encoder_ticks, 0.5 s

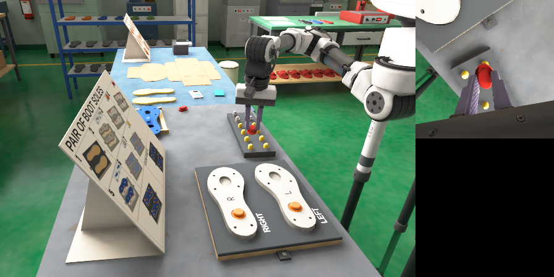R joints 83 103 -76 127 -71 94 -26, 590 -106 104, 0 -1 -100, 95 -30 0, 20. Torso joints 575. Base. Camera 875 689 510, -16 -86 -48, -98 18 2
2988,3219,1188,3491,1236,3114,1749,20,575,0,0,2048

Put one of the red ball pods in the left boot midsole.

2801,3249,1189,3553,1264,3072,1838,0,575,0,0,2048
